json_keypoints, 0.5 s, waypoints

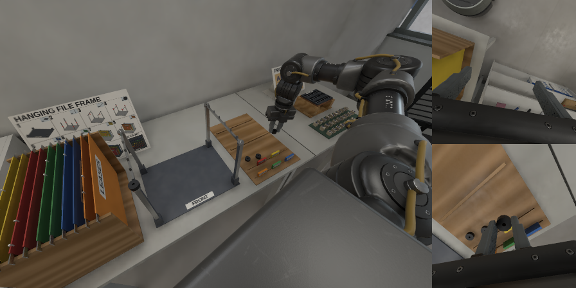R 402 -624 118, 1 0 -100, -53 -85 0, 26. L 408 442 303, 0 0 -100, 0 100 0, 110. Base. Head -38 47. Camera 112 -49 642, 54 -42 -73, -62 -79 0
{"right": {"points": [400.9, -623.6, 237.9, 413.7, -604.6, 117.9, 389.5, -643.4, 117.9]}, "left": {"points": [408.0, 441.5, 422.8, 408.0, 506.6, 302.8, 408.1, 376.6, 302.7]}, "base": [0.0, 0.0, 0.000], "head": [-0.664, 0.820]}

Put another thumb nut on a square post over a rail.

{"right": {"points": [434.8, -548.7, 337.9, 433.1, -538.9, 217.9, 437.3, -558.5, 217.9]}, "left": {"points": [408.7, 442.3, 422.8, 408.7, 507.3, 302.7, 408.8, 377.3, 302.8]}}
